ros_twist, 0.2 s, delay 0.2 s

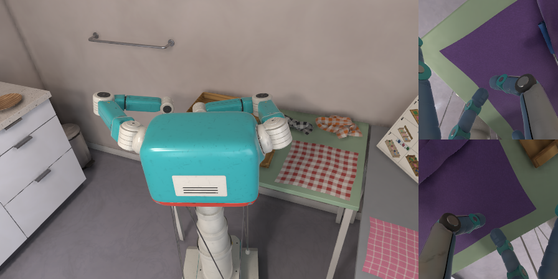R 324 45 61, 0 -1 -100, -97 22 0, 13, tips 0 -14 123, 96 0 109, 0 13 123, -94 0 111. L 379 214 64, 0 0 -100, 99 -13 0, 7, tips 0 11 122, 92 0 112, 0 -9 121, -94 0 111. Base. Camera -897 -175 1095, 77 12 -62, 9 -99 -9

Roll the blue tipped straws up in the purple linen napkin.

right_twist: {linear: {x: -0.034, y: 0.011, z: -0.049}, angular: {x: 0.00, y: 0.00, z: 0.00}}
right_gripper: {position: 0.015}
right_thumb: {thumb_x: 0.000, thumb_y: 0.000, thumb_z: 0.000}
right_index: {index_x: 0.000, index_y: 0.000, index_z: 0.000}
right_middle: {middle_x: 0.000, middle_y: 0.000, middle_z: 0.000}
right_ring: {ring_x: 0.000, ring_y: 0.000, ring_z: 0.000}
left_twist: {linear: {x: -0.032, y: 0.008, z: -0.047}, angular: {x: 0.00, y: 0.00, z: 0.00}}
left_gripper: {position: 0.014}
left_thumb: {thumb_x: 0.000, thumb_y: 0.000, thumb_z: 0.000}
left_index: {index_x: 0.000, index_y: 0.000, index_z: 0.000}
left_middle: {middle_x: 0.000, middle_y: 0.000, middle_z: 0.000}
left_ring: {ring_x: 0.000, ring_y: 0.000, ring_z: 0.000}
cmd_vel: {linear: {x: 0.000, y: 0.000}, angular: {z: 0.00}}
